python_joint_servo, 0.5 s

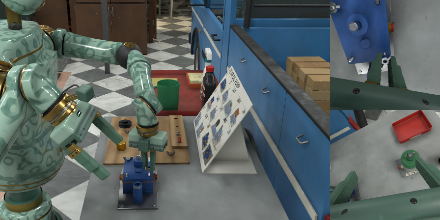R joints -5 61 53 141 121 -127 -98, 352 -431 345, 68 -2 -73, -15 -98 -12, 110. L joints 89 -2 -104 80 -122 91 127, 430 -69 92, 2 1 -100, 94 -34 2, 13. Torso joints 379. Base. Camera 438 -1152 763, 3 91 -40, 100 -3 1
right.servo_j([-0.085, 1.070, 0.930, 2.455, 2.105, -2.211, -1.711])
right.gripper.move(0.110)
left.servo_j([1.560, -0.035, -1.809, 1.390, -2.125, 1.584, 2.209])
left.gripper.move(0.013)
torso.move(0.379)
base.move(0.000, 0.000, 0.000)

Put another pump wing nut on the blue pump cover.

right.servo_j([-0.085, 1.071, 0.929, 2.456, 2.105, -2.210, -1.711])
left.servo_j([1.541, -0.045, -1.822, 1.368, -2.132, 1.574, 2.206])
left.gripper.move(0.000)
